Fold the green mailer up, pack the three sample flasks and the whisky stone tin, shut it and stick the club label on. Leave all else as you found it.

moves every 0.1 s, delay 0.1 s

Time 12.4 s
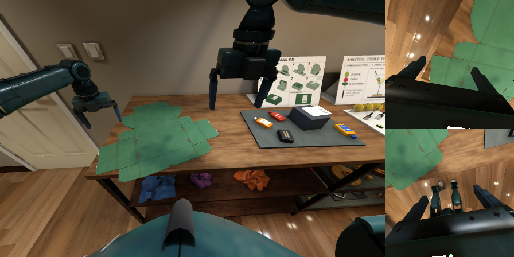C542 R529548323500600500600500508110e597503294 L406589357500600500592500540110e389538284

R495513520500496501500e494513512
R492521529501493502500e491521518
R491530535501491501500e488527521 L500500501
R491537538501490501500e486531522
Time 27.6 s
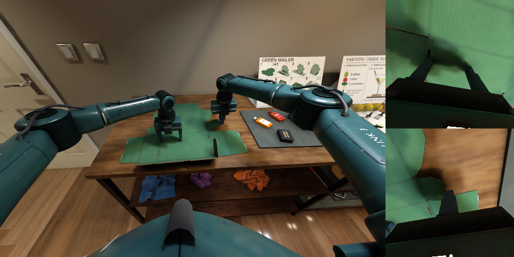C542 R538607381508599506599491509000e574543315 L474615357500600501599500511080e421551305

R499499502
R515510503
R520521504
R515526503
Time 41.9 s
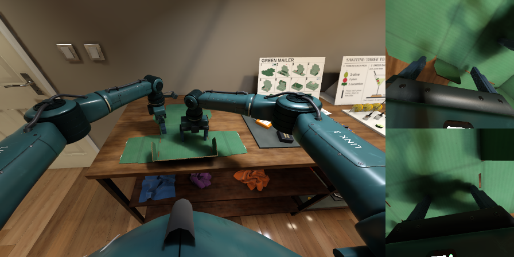C542 R503616358500600501599500510096e563547317 L461606376500600505531505405108e428546307

L491499499496515500500
L494500501497509500500
hold
L500502502
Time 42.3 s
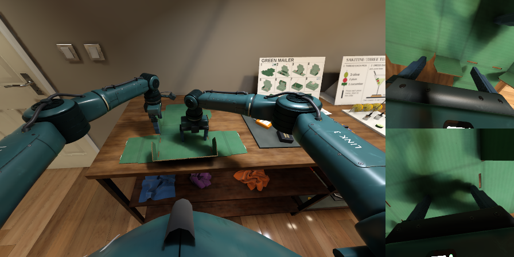C542 R503616358500600501599500510096e563547317 L458605375501600500511500401108e428546307

hold
L500502500
L501499492499500500500e489494499
L503494483498500500500
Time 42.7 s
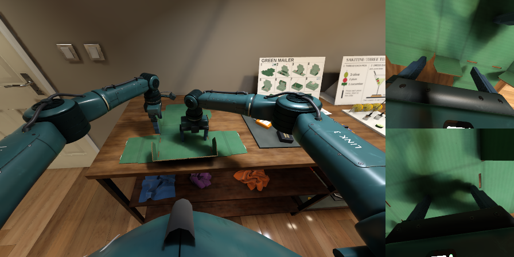C542 R503616358500600501599500510096e563547317 L458605375501600500511500401108e428546307

L503486480495500500500
L502481482492500499500
L502482479489500499500
L503485475487500499500
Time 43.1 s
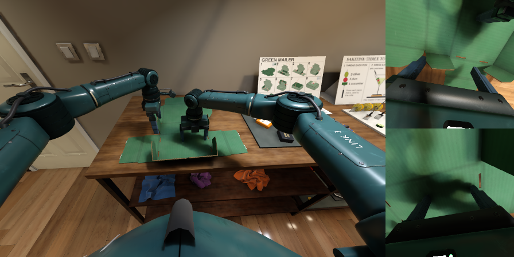C542 R503615358500600501599500510096e563547317 L459598367501600495511495401109e422541305

L503493471488501499500
L503500470491501499500
L502506470492500500500
L502510472492500500500
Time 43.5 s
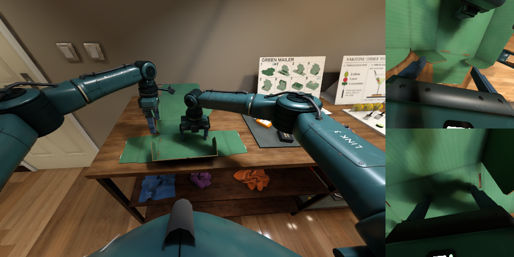C542 R503615358500600501599500510096e563547317 L460591356502599484510484402108e417539304

L501514475e488504495
L501518478
L500518487499500500500
L499517496502500500490
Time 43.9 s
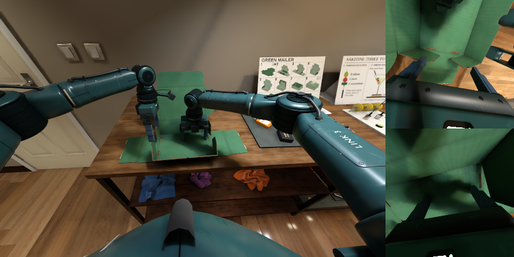C542 R503615359500600501599500510096e563547317 L461592346502598481510481402107e410539301

L498515502501500500500
L498512506498500500482
L498511509498500500500
L498511509499500500484
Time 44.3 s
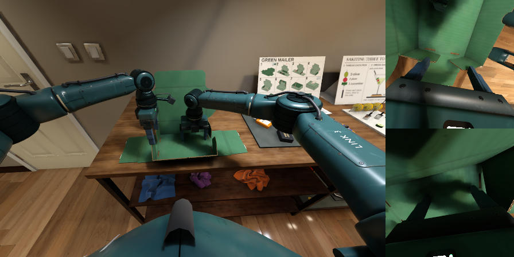C542 R503615359500600501599500510096e563547317 L461594345502599487510487401086e408540300

L498512509502499500500
L498512509505499501486
L498514509509500502500
L498514509512500501489
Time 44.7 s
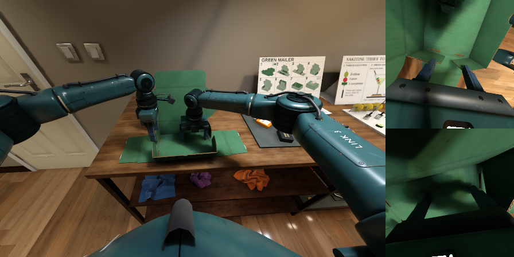C542 R503615359500600501599500510096e563547317 L461595348501600494511494401060e407540299

L499516506508500501500
L499517503502500500496
L499520501499500500500
R500516500499500500492 L499522501
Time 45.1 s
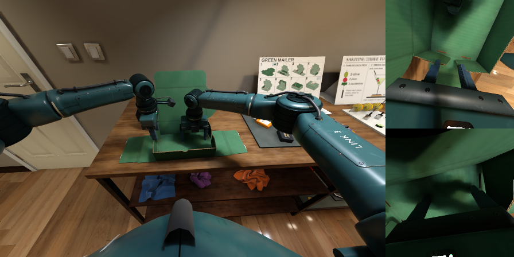C542 R503615359500600501599500510096e563547317 L461597350500600508511508401043e404540298

R500507500 L499522501
R500496500498500500484 L499522501497500500500
R500486501
R500475502500500500470
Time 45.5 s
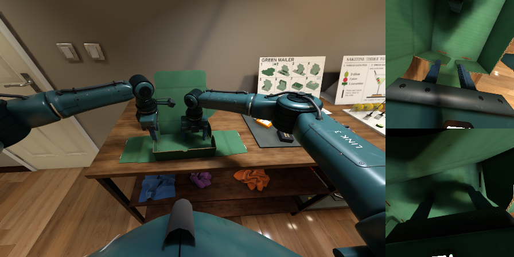C542 R503615358500600500599500510080e564547317 L461597350499600510511510401042e404540297

R501467495e510479500
R503462489500500500460e514474498
R513464489500500500460
R524472492499500500460
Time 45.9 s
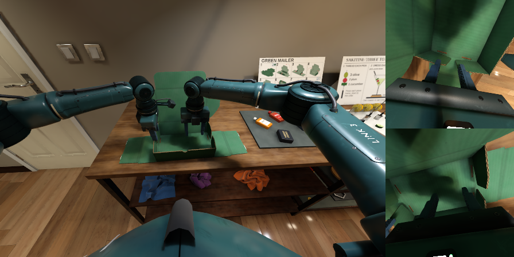C542 R503600355500600501599500510053e567539317 L461597350499599510511510401042e404541297

R536485499499500500460
R544497505499500500465
R547502508
R547503507e534500487
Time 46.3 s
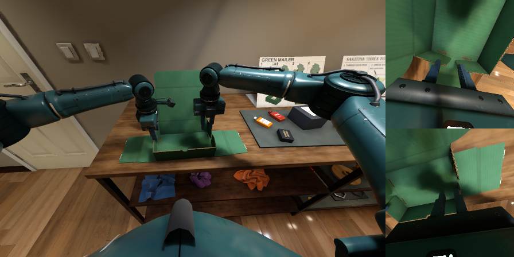C542 R518591353500600501599500510017e582535313 L461597350499599510511510401042e404540297

R547505507e533500485
R547507507e531501484
R546512507e528504484
R544517507
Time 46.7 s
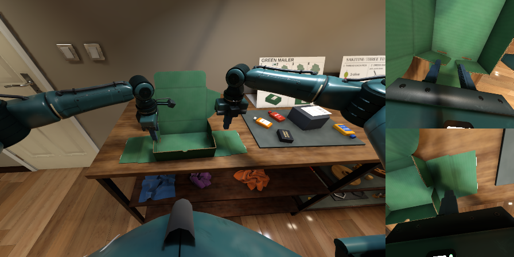C542 R539593355500600501599500510000e597536307 L461597350499600510511510401042e404541297

R542521507
R540525507
R532533506500500496500
R522538505500500492500
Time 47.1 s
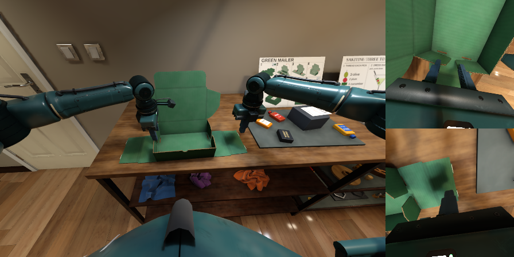C542 R558601357500600500599500510000e607540301 L461597350499599510511510401042e404541297

R511530504
R503518503
R500509503
R499505503
